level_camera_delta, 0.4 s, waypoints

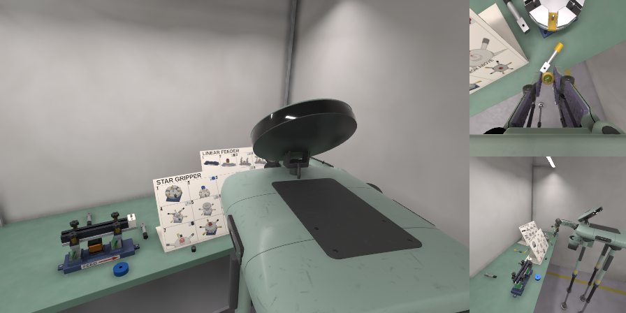R 172 560 1006, 2 98 21, 100 -2 0, 20. Base. Camera 1580, 1 33 94, 100 -3 0

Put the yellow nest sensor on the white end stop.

R352479443488451501480
